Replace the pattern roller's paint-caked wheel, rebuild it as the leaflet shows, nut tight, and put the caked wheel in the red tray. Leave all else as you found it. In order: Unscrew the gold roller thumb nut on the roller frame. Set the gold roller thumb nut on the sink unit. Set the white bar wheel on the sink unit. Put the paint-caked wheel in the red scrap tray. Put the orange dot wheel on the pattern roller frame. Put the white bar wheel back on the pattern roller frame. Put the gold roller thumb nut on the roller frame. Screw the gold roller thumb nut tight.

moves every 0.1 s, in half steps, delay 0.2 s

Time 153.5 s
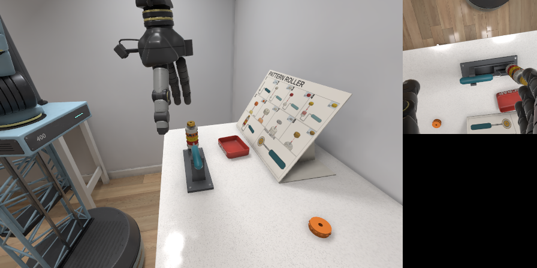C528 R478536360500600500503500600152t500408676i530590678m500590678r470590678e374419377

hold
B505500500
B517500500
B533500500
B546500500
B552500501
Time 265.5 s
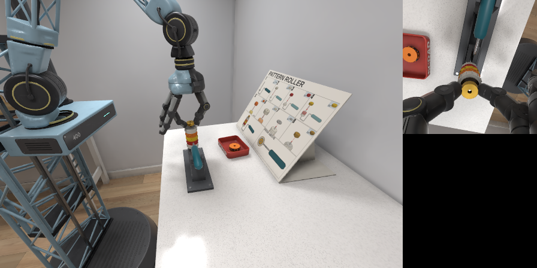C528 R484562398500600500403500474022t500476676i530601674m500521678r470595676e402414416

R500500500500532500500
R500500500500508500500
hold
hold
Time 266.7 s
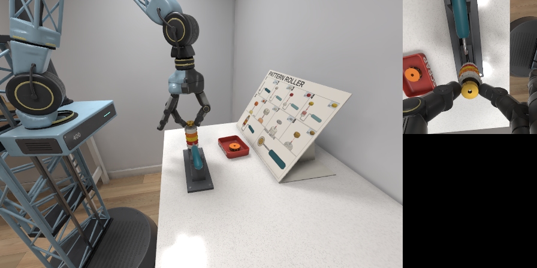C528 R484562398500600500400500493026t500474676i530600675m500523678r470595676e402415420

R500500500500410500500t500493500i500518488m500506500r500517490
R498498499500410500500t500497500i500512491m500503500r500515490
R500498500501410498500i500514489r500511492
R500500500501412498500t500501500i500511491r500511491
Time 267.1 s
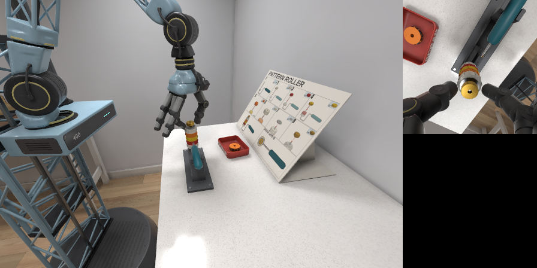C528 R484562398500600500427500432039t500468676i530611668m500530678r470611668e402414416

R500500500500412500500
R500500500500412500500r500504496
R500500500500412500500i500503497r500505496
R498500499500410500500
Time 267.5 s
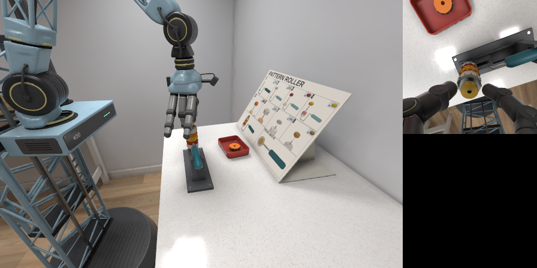C528 R485562398500600500485500401039t500468676i530622659m500530678r470621660e401414411

R500500500500410500500r500504496
R500500500500412500500i500503497r500501499
R500498500500412500500i500504496
R498498499500412500500
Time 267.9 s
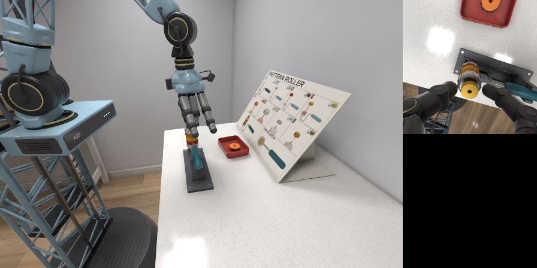C528 R485562398500600500550500413039t500468676i530622660m500530678r470625657e401413408

R498500499502412501500
R500500500502412501500
R501500498500410500500
R500500500500410500500
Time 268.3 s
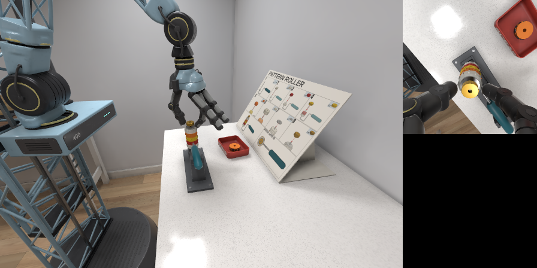C528 R484562398500600500593500462039t500468676i530622660m500530678r470625657e401413404

R500500500500412500500
R500500500500412500500
R498500499500412500500
R498500499500412500500
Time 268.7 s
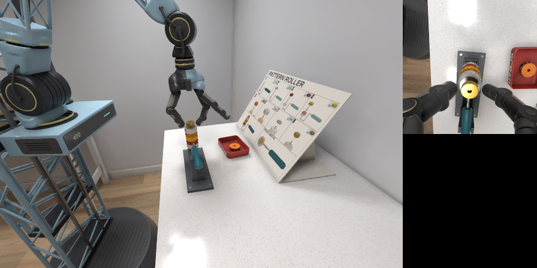C528 R485562398500600500596500528039t500468676i530622660m500530678r470625657e401413401

R500500500500412500500
R500500500500412500500
R500498500500410500500
R500498500502410501500
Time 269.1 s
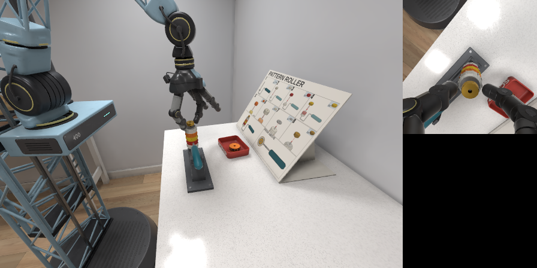C528 R484562398500600500558500581039t500468676i530622660m500530678r470625657e400413398

R500500500500412500500
R501502498500412500500
R500500500500412500500
R500500500500412500500
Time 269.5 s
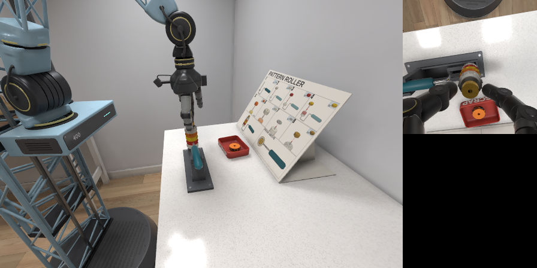C528 R484562398500600500495500600039t500468676i530622660m500530678r470625657e400413394

R500500500500410500500
R500500500500410500500
R500498500501412498500
R500498500501412498500
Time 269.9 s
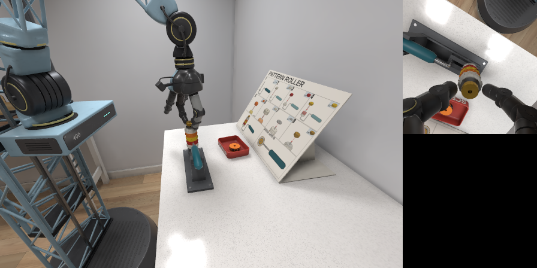C528 R484562398500600499434500575039t500468676i530622660m500530678r470625657e400414391

R500500500500412500500
R500500500500434500500
R500500500500470500500
hold
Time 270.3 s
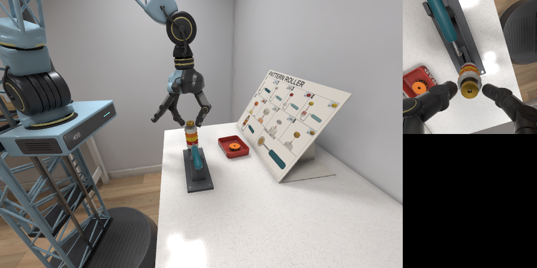C528 R484562398500600500402500520039t500468676i530622660m500530678r470625657e400414387

hold
Ri500503497m500499500
Rt500504500m500496500
Rt500505500m500495500
Rt500505500m500495500
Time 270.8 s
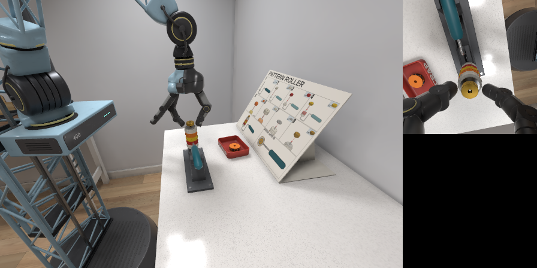C528 R484561398500600500401500513038t500468676i530622660m500530678r470625657e400414386

Rt500505500m500495500
Rt500505500m500495500
Rt500505500m500495500
Rt500501500m500499500
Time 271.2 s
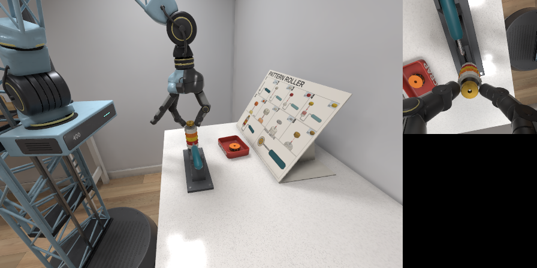C528 R484561398500600500401500514028t500473676i530621660m500524678r470625657e400414386

Rt500504498i500503498m500493497r500498502
Rt500509497i500499501m500486495r500493506
Rt500512496i500494505m500482493
R500500500500522500500i500492506r500492506
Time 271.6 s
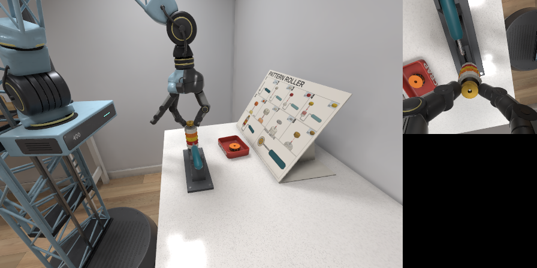C528 R484561398500600500401500514023t500475676i530622660m500522678r470624658e400414386

R500500500500558500500t500512496i500491507m500482494r500492506
R500500500500584500500i500493505r500492506
R500500500500590500500i500492505r500492505
R500500500500590500500r500492505
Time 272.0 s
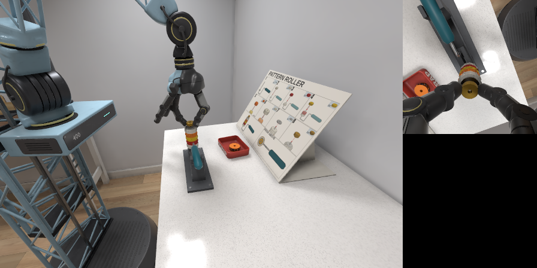C528 R484562398500600500409500541022t500476676i530613666m500521678r470614665e400414387

R500500500500590500500i500494504r500492505
R500500500500590500500i500493504r500492505
R500500500500588500500r500493504
R500500500500588500500i500497501
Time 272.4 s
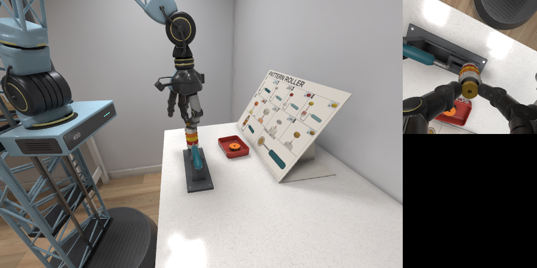C528 R484562398500600500454500589022t500476676i530606671m500521678r470605672e400413391

R498500499500590500500i500498501
R498500499502590501500i500497501r500498501
R500500500502588501500
R501500498499588502500
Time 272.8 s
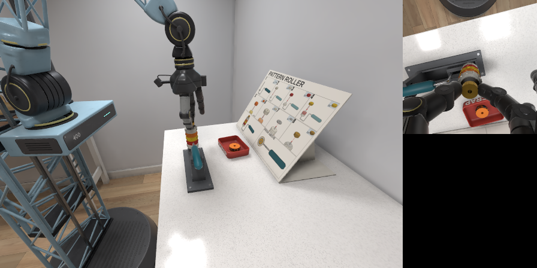C528 R484562398501600500519500598022t500476676i530600674m500521678r470599675e400413395

R501500498499590502500i500496501m500482493r500498500
R498500499500590500500
R498500499500590500500
R498500499499590502500r500498501
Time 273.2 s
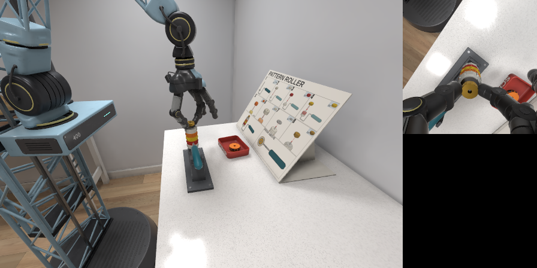C528 R485562398500600500576500565022t500476676i530596676m500521678r470597676e401413398

R501500498499588502500
R501500498500588500500
R498500499500590500500
R498500499500590500500
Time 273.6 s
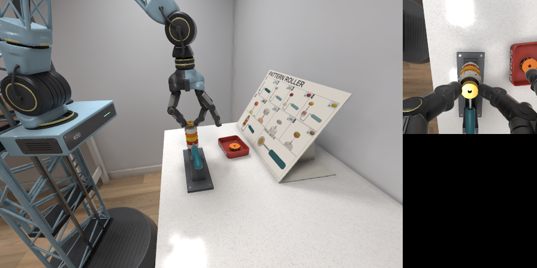C528 R485562398500600500600500504021t500476676i530594676m500521678r470595676e401413401

R500500500500590500500
R500500500500588500500
R500500500499588502500
R500500500500590500500
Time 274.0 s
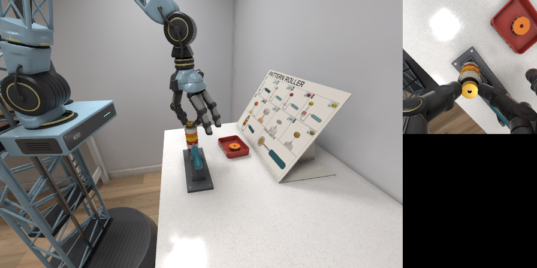C528 R485562398500600500581500441021t500476676i530594676m500521678r470594676e401413404

R500500500500590500500
R498500499500588500500
R500500500500588500500
R500500500500590500500
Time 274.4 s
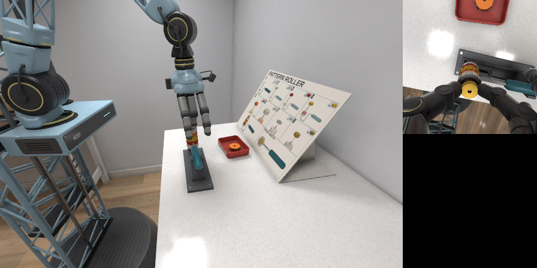C528 R485562398500600500526500404021t500476676i530594676m500521678r470594676e401413408

R500500500500590500500
R500500500500590500500
R500500500500588500500
R500500500500588500500
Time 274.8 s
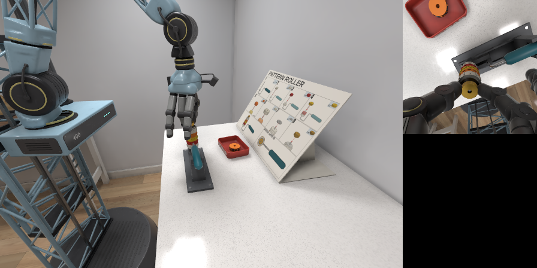C528 R485562398500600500461500408021t500476676i530594676m500521678r470594676e401414411

R500500500500590500500
R500500500500590500500
R500500500500588500500
R500500500500588500500
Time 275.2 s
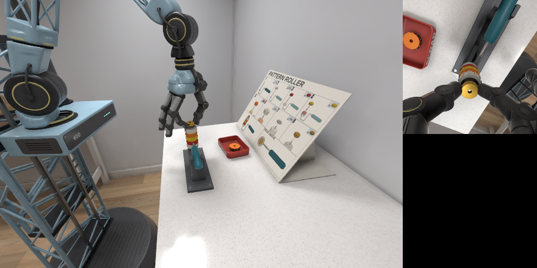C528 R484562398500600500412500452021t500476676i530594676m500521678r470594676e401414415

R500500500500582500500
R500500500500550500500
hold
hold
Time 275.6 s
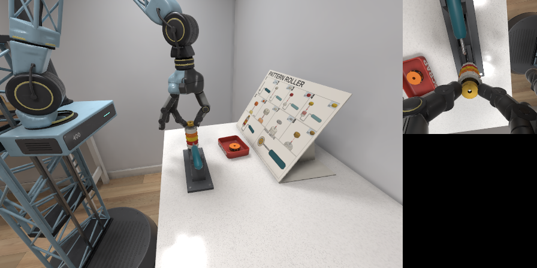C528 R484562398500600500401500512021t500476676i530594676m500521678r470594676e402415420

Rt500511496m500484494
R500500500500498500500t500505498m500492497e501502511
Rt500499500m500499500e501502514
R500500500500498500500m500501500
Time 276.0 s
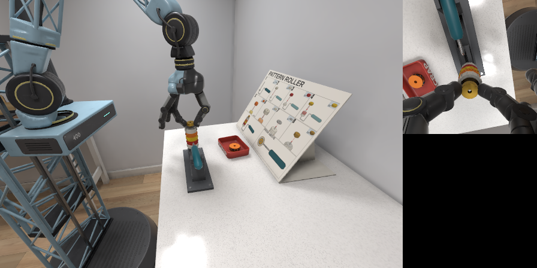C528 R485562398500600500401500514022t500476676i530594676m500521678r470594676e402415421

R498500499500492500500t500499500
R498500499500460500500m500501500
R500500500500426500500t500499500i500502499m500501500r500502499
R500500500500410500500t500495500i500506498m500505500r500506497
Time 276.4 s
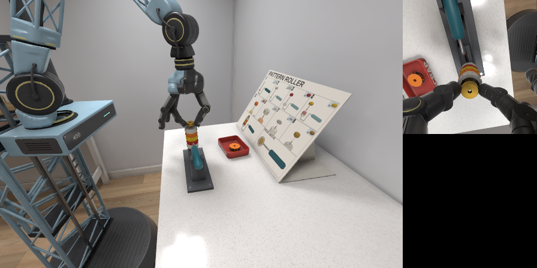C528 R484562398500600500400500507025t500474676i530594676m500523678r470594676e402415422

R500500500500410500500t500492500i500517491m500507500r500516491
R500498500500410500500t500494500i500520489r500520488
R500498500500410500500t500497500i500519488m500503500r500520488
R500500500500412500500i500514490r500515489
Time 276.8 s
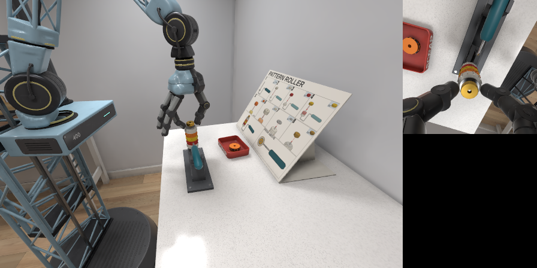C528 R484562398500600500416500445036t500469676i530605671m500528678r470604671e402414417

R500500500500412500500i500509493r500510493
R500500500501412498500t500501500i500506495
R500500500501412498500r500503497
R498500499500412500500
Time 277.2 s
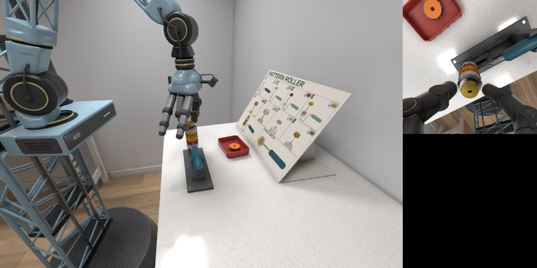C528 R485562398500600500468500405039t500468676i530622659m500530678r470622659e401414413

R500500500500410500500
R500500500500410500500
R500500500500412500500
R500500500500412500500
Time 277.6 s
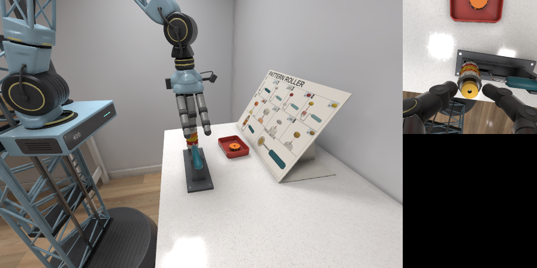C528 R485562398500600500534500406038t500468676i530624657m500530678r470624657e401413409

R500500500500412500500
R498500499500410500500
R498500499500410500500
R500500500500412500500
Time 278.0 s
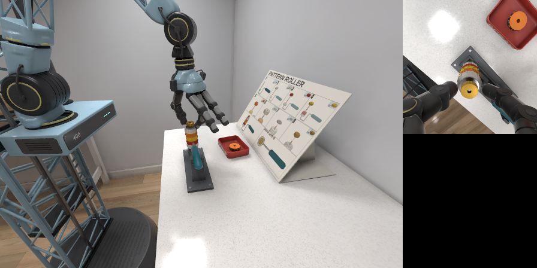C528 R485562398500600500585500447038t500468676i530624657m500530678r470624657e401413406

R500500500500412500500
R500500500502412501500
R500500500500412500500
R500500500500412500500
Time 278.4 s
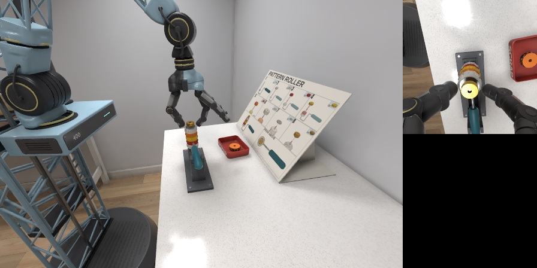C528 R484562398500600500599500512038t500468676i530624657m500530678r470624657e401413402

R500498500500412500500
R498500499500410500500
R498500499500410500500
R500500500500412500500
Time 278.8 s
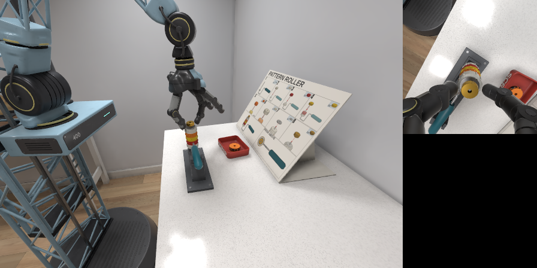C528 R485562398500600500571500570038t500468676i530624657m500530678r470624657e401413399

R501500498500412500500
R501500498500412500500
R500500500500412500500
R500500500500412500500
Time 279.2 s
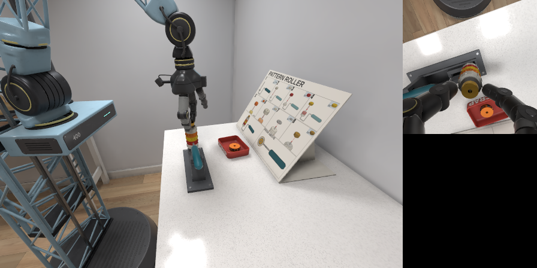C528 R485562398500600500512500599038t500468676i530624657m500530678r470624657e400413395

R500500500500410500500
R500500500500410500500
R500500500500412500500
R500500500500412500500
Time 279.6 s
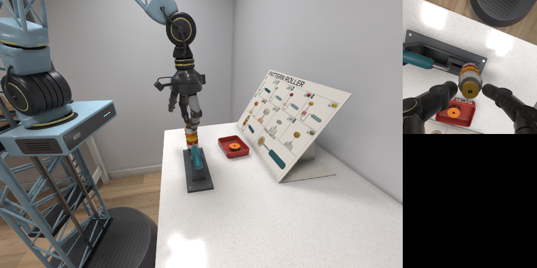C528 R485562398500600500447500585038t500468676i530624657m500530678r470624657e400413392

R500500500500412500500
R500498500500412500500
R500500500500434500500
R500500500500470500500
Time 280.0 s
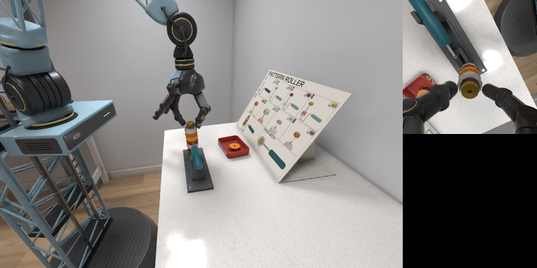C528 R484562398500600500406500534038t500468676i530624657m500530678r470624657e401414388

R500500500
hold
Rt500501500m500499500
Rt500504500m500496500
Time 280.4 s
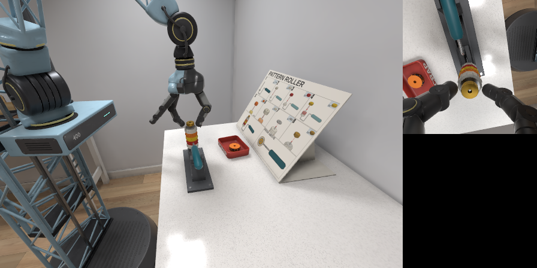C528 R484562398500600500401500513038t500468676i530624657m500530678r470624657e401414386

Rt500506500m500494500
hold
Rt500505500m500494500
Rt500505500m500494500
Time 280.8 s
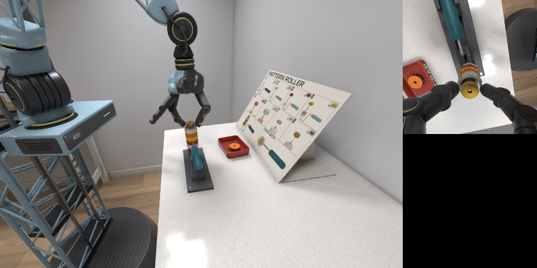C528 R485562398500600500401500514030t500472676i530624657m500526678r470624657e401414386

Rt500505500m500494500
Rt500506498m500491497r500499501
Rt500516493i500497503m500475489r500497503
Rt500526488i500493506m500461479r500494505
Rt500527487i500491508m500459477r500492506
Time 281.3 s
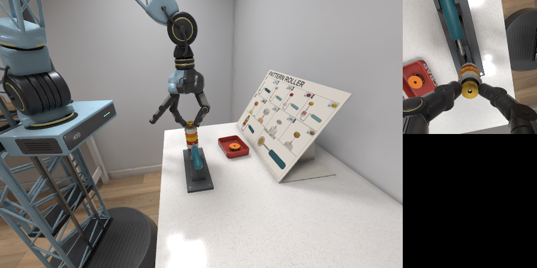C528 R485562398500600500401500514023t500476676i530624657m500522679r470624657e400414386

R500500500501522498500t500528487i500492506m500458477r500492506
R500498500500558500500i500491506m500459478r500492506
R500498500500582500500i500494505r500492505
R500498500500588500500i500498501r500492505
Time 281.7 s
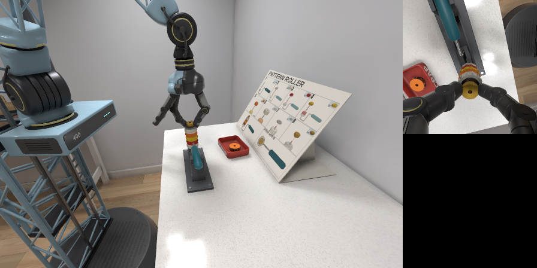C528 R485562398500600500403500526020t500478675i530613667m500521678r470616664e401414386

R500498500500590500500i500501499r500492505
R500498500500590500500i500499501r500493504
R500498500500588500500i500495503r500493504
R497498500500588500500i500496502r500493504
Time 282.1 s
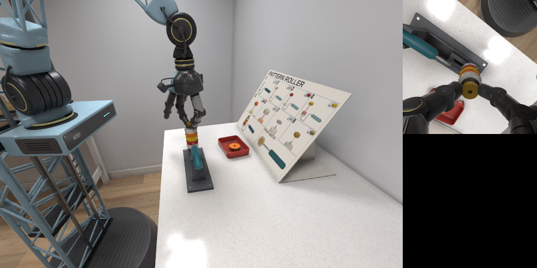C528 R485562398500600500440500580020t500478675i530608670m500521678r470606670e401414390

R500498500500588500500i500499501r500494503
R500498500499588502500i500498501r500494503
R500500500499588502500
R500500500499588502500i500502499r500497502
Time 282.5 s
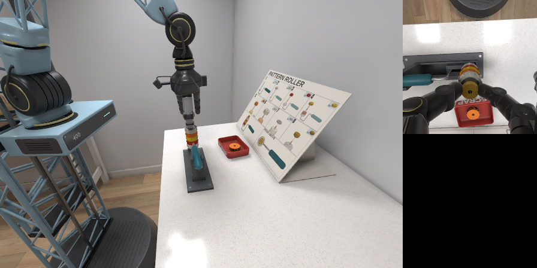C528 R485562398500600501501499600020t500478675i530606672m500521678r470598674e401413394

R498498499500588500500
R498498499498588499500
R498498499497588500500
R498500499499588502500
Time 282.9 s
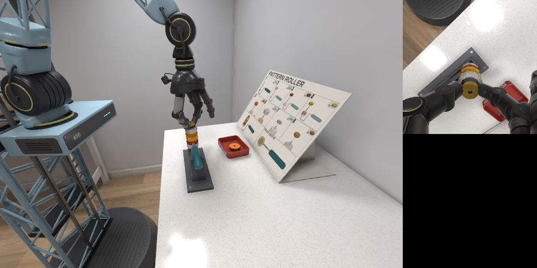C528 R485562398500600501562499578020t500478675i530604673m500521678r470595676e401413397

R500500500500588500500
R498500499500588500500
R498500499500588500500
R498500499500588503500
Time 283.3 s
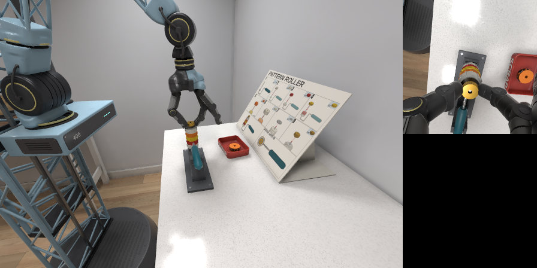C528 R485562398501600500597499523020t500478675i530606672m500521678r470595676e401413400

R498498499500588503500
R500498497500590500500
R500500497500590500500
R498500499500588500500
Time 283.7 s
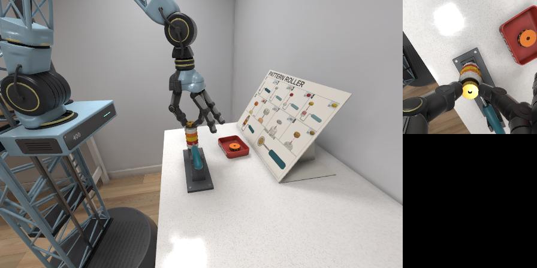C528 R485562398500600500591500459020t500478675i530606672m500521678r470595676e401413404

R500500500499588502500
R500500500499588502500
R500500500502588501500
R498500499503588500500
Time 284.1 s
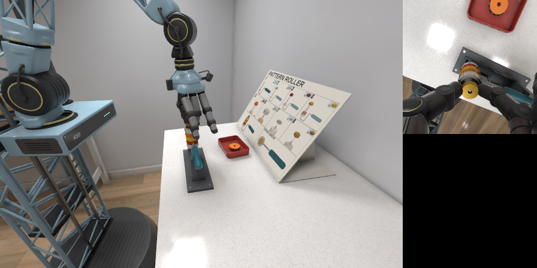C528 R485562398500600499546499411020t500478675i530606672m500521678r470595676e401413407

R498500499500588500500
R500500500500588500500e502504525
R500500500500588500500
R500500500500588500500
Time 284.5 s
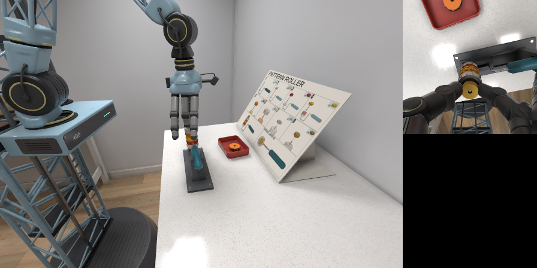C528 R485562398500600500482500402020t500478675i530606672m500521678r470595676e401414410

R500500500500588500500
R500500500500584500500
R500498500500562500500
R500498500500540500500
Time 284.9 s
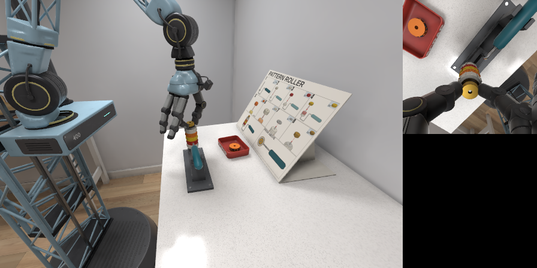C528 R485562398500600500425500434020t500478675i530606672m500521678r470595676e402414416

R500500500500528500500
R500498500500526500500
R500498500500526500500
R500498500500526500500
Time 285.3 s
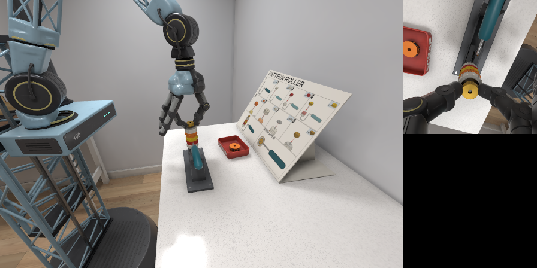C528 R485562398500600500409500459020t500478675i530606672m500521678r470595676e402415418

R498498499500526500500
R500498500500526500500
R500498500500526500500
R500498500500526500500
